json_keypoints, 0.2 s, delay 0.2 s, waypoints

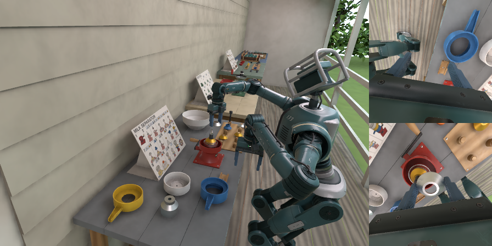R 499 -35 948, -1 -1 -100, -49 -87 2, 61. L 273 302 922, 1 -1 -100, 100 2 1, 85. Base. Camera 245 1236 1497, 30 -86 -40, -94 -35 4
{"right": {"points": [500.2, -33.4, 1067.8, 518.4, 0.4, 947.2, 478.9, -69.8, 948.4]}, "left": {"points": [272.7, 302.2, 1041.6, 325.7, 302.9, 921.9, 221.1, 300.3, 921.3]}, "base": [0.0, 0.0, 0.000]}

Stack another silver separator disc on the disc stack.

{"right": {"points": [509.2, 6.9, 1060.8, 526.9, 38.1, 940.4, 490.8, -27.1, 941.3]}, "left": {"points": [273.1, 301.2, 1041.8, 326.5, 302.6, 922.3, 221.9, 300.0, 921.4]}, "base": [-0.1, 0.0, 0.000]}
